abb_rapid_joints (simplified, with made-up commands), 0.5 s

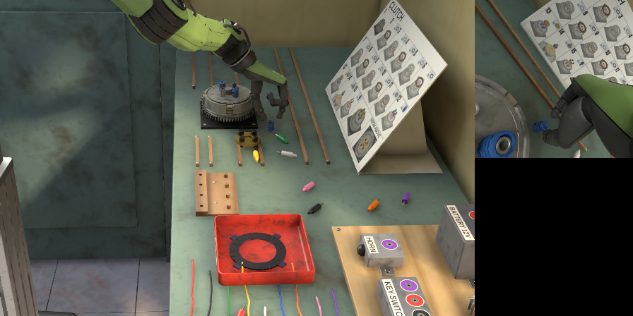R joints -3 43 61 -62 70, 299 -633 43, -28 -13 -95, 27 -96 5, 13, tips 15 27 125, 15 66 125, 7 44 74, -10 41 66. Torso joints 918. Base. Camera -1152 -595 814, 85 2 -53, 5 -100 3
MoveAbsJ [-3.4,42.9,61.3,-62.3,69.8], v10, fine, tool0;
g_MoveTo 12.7;
Set_thumb [14.7,27.4,124.5];
Set_index [14.9,66.0,125.4];
Set_middle [6.6,44.1,74.0];
Set_ring [-9.7,40.8,65.6];
Set_torso [918.3];
Set_base [0.0,0.0,0.0];

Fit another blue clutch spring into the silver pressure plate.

MoveAbsJ [-1.3,41.5,56.1,-58.4,69.0], v50, fine, tool0;
g_MoveTo 13.1;
Set_thumb [14.7,27.5,124.5];
Set_index [14.8,66.0,125.4];
Set_middle [6.6,44.1,74.1];
Set_ring [-9.7,40.8,65.7];
Set_base [-0.2,0.0,0.0];
